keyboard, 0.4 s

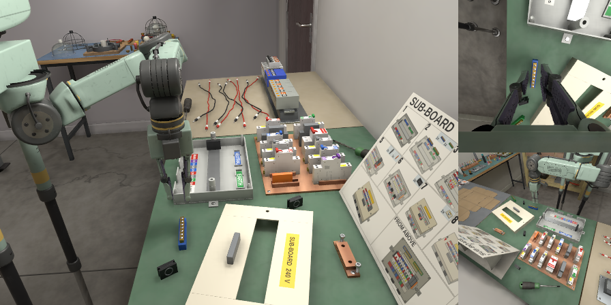R -138 426 652, -1 100 1, 98 1 19, 22. Base. Camera 527, -3 47 88, 100 6 0

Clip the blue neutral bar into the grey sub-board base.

> f34 s24 e4
